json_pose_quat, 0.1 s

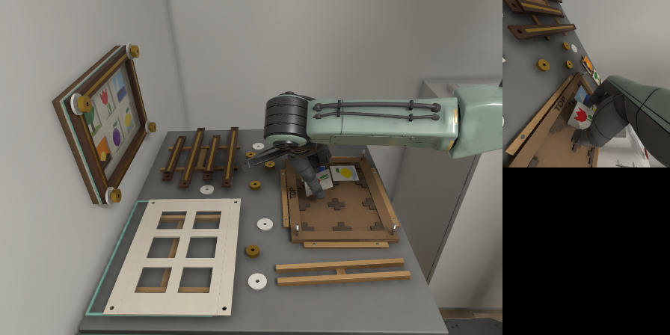R 514 -243 830, -40 -1 -91, -4 -100 3, 36, tips 19 17 149, 19 93 150, 8 53 81, -14 50 71. Base. Camera 644 369 1306, 1 -81 -58, -100 1 -4
{"arm": {"position": [0.514, -0.243, 0.830], "rotation": [0.010, 0.978, -0.021, -0.206], "gripper": 0.036, "thumb": [0.019, 0.017, 0.149], "index": [0.019, 0.093, 0.150], "middle": [0.008, 0.053, 0.081], "ring": [-0.014, 0.050, 0.071]}, "base": [0.000, 0.000, 0.000]}

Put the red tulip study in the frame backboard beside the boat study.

{"arm": {"position": [0.517, -0.242, 0.816], "rotation": [0.011, 0.979, -0.022, -0.200], "gripper": 0.022, "thumb": [0.020, 0.022, 0.148], "index": [0.020, 0.087, 0.149]}}
